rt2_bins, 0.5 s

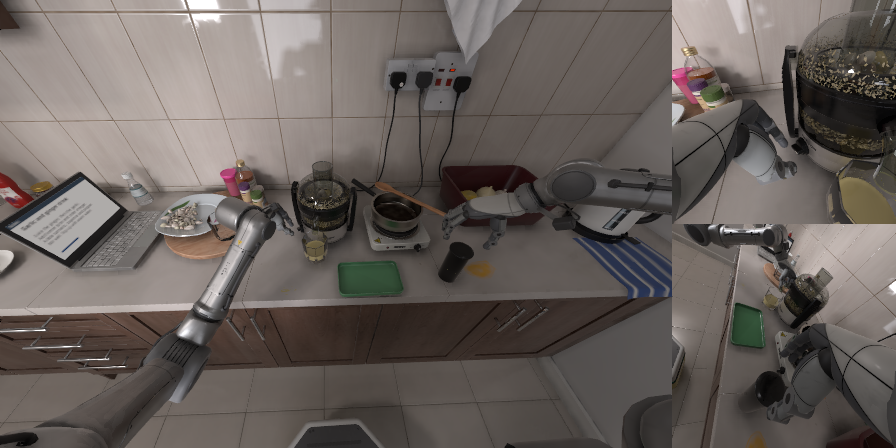R 518 -368 170, 1 1 -100, 52 85 1, 79, tips 11 4 134, 25 99 136, 6 99 135, -12 99 131. L 698 122 63, 7 -49 -87, -99 -15 0, 14, tips 15 -29 134, 16 -72 136, 6 -47 80, -11 -44 71. Base. Head -3 43. Camera 137 -7 598, 73 -4 -68, -5 -100 0

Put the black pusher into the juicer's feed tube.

0 127 127 126 128 128 130 61 128 128 128 128 128 128 128 128 128 128 128 128 128 128 128 128 128 128 219 128 128 128 128 128 128 128 128 128 128 128 128 128 128 128 128 128
